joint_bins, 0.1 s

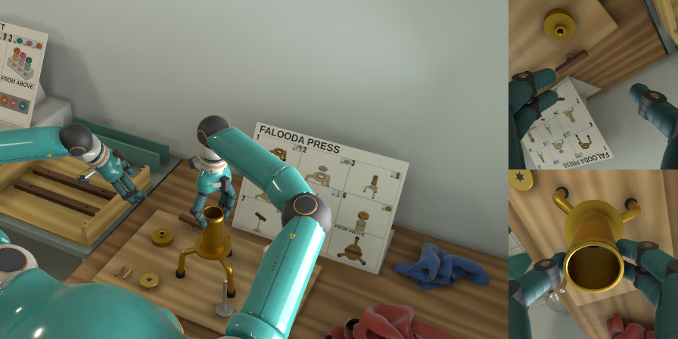R joints 118 29 -76 72 106 -95 87, 490 41 206, -1 0 -100, 95 -31 -1, 42, tips 0 -30 145, 12 28 146, -12 29 146. L joints 93 95 -67 122 -93 59 99, 510 276 204, 54 -20 -81, 64 73 25, 70, tips 0 44 145, 12 -43 147, -12 -43 147. Torso joints 459. Base. Camera -485 -483 1160, 74 32 -59, 43 -90 4

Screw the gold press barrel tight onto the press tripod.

128 128 128 127 128 128 129 54 128 128 128 128 128 128 128 128 128 128 128 128 128 128 128 128 141 128 128 128 128 128 128 128 128 128 128 128 128 128
